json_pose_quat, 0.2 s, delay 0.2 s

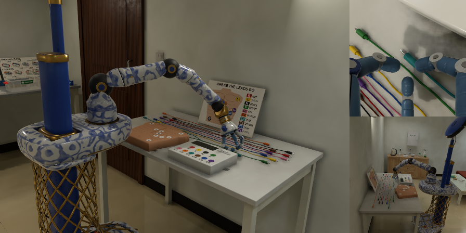R 548 -463 33, -5 -58 -82, 8 81 -58, 24, tips 0 -20 133, 17 10 133, -17 10 133. Base. Camera -717 -1221 614, 70 66 -28, 69 -72 3
{"arm": {"position": [0.548, -0.463, 0.033], "rotation": [0.013, -0.048, -0.952, 0.303], "gripper": 0.024, "thumb": [0.000, -0.020, 0.133], "index": [0.017, 0.010, 0.133], "middle": [-0.017, 0.010, 0.133]}, "base": [0.000, 0.000, 0.000]}

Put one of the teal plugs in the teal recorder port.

{"arm": {"position": [0.547, -0.474, 0.009], "rotation": [0.012, -0.049, -0.950, 0.307], "index": [0.018, 0.010, 0.133], "middle": [-0.018, 0.010, 0.133]}}
